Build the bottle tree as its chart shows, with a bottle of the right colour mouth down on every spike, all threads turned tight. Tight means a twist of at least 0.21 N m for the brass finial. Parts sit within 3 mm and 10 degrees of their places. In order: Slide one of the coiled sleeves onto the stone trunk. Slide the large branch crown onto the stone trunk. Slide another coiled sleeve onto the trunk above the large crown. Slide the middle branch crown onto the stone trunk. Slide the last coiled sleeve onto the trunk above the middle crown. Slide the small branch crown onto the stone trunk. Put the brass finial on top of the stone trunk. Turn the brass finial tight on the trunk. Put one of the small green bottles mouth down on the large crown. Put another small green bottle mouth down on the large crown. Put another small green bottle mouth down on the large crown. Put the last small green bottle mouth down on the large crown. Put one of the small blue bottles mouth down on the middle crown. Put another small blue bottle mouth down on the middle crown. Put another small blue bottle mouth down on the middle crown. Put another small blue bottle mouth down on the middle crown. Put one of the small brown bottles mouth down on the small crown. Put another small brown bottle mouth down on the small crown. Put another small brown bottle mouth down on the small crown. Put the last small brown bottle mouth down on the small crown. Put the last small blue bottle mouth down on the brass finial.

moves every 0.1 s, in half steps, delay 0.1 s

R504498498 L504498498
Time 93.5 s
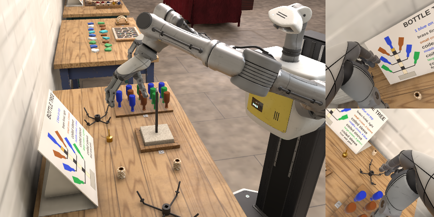C529 R480630611500600500412500453104t509490633i525612635m507613635r489613631e555629673 L473616485500600500588500547104t509510633i525388635m507387635r489387631e561574439

B502501494
B506503480
B512506463
R500498500 L500500500 B516508449
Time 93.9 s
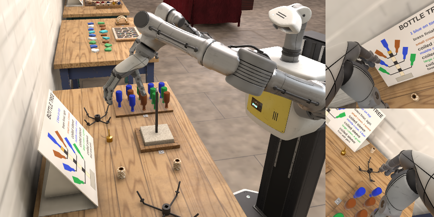C529 R482629616500600500410500457104t509490633i525612635m507613635r489613631e558629674 L470615490500600500590500543104t509510633i525388635m506387635r489387631e558574439

B519508442
B519508443
B515507451
B510505465
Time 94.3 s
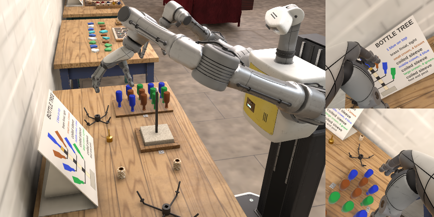C529 R490630632500600500404500471104t509490633i525612635m507613635r489613631e576629678 L459616509500600500596500529104t509510633i525388635m507387635r489387631e537574447

B505503483
hold
hold
hold
